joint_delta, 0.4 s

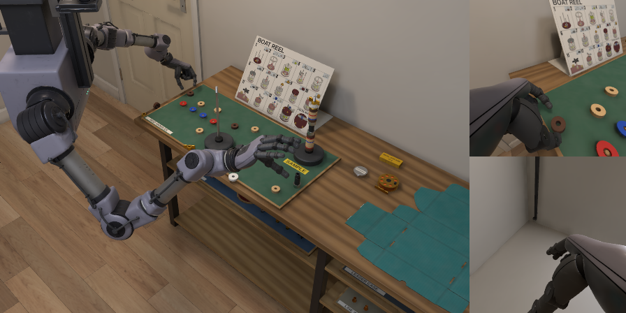R joints 26 14 111 138 30 -136, 684 -318 495, 92 -36 -18, 16 -9 98, 96, tips 15 -12 123, 26 105 124, 5 106 125, -16 106 122, -40 102 103. L joints -12 65 51 124 -39 -27, 331 711 56, 22 -44 -87, -85 -53 5, 29, tips 15 -16 125, 23 -77 126, 5 -43 74, -11 -40 66, -27 -38 59. Torso joints 491. Base. Camera 544 -1308 1369, 0 75 -66, 100 -1 -1

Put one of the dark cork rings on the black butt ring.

Ri500500500r500500500 L583444436425474480495t500496500i500503500m500500500r500500499l500500500 B500500500
